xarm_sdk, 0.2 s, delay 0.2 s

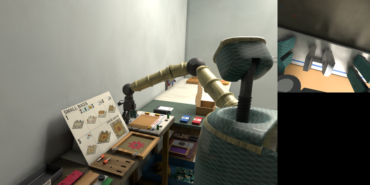R 878 -224 1, -1 0 -100, 31 -95 0, 112. Camera -182 784 595, 67 -70 -25, -72 -69 -1
arm.set_servo_cartesian([877.5, -224.5, 0.6, -180.0, 0.6, 17.9])
arm.set_gripper_position(850)

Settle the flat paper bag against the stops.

arm.set_servo_cartesian([867.0, -227.8, -1.8, -179.8, 0.6, 17.9])
arm.set_gripper_position(846)
